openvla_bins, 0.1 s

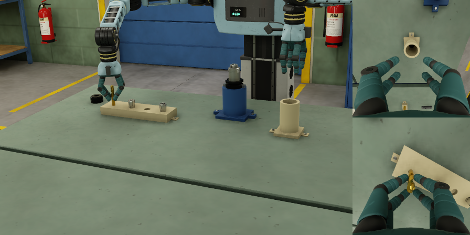R -236 -80 1823, 5 94 35, 100 -6 0, 9, tips 19 -13 131, 19 12 131, -19 11 131, -19 -11 131. L 356 -155 1507, 5 94 35, 45 -33 83, 47, tips 19 31 131, 19 -32 131, -19 -32 131, -19 31 131. Base. Camera 619, -5 -94 -35

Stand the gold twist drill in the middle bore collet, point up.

128 121 125 128 128 128 0 128 132 126 128 122 125 128 122 125 128 134 125 128 128 128 128 128 128 106 128 128 128 128 128 128 128 128 128 128 128 128 128 128 128
